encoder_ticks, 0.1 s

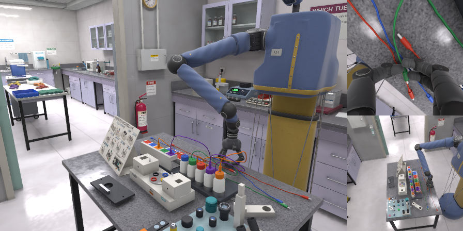R joints 76 31 -126 116 -54 -30 -138, 480 -138 13, 0 0 -100, 61 -79 0, 1, tips 0 -15 157, 15 1 160, -15 16 159. Torso joints 918. Base. Camera 1669 499 690, -71 -65 -27, -68 74 -1
2909,2400,611,3370,1433,1711,477,1,0,-15,157,15,1,160,-15,16,159,918,0,0,2048

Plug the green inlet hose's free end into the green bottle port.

2918,2402,614,3381,1423,1715,487,0,0,-10,155,15,-3,156,-15,13,157,918,0,0,2048
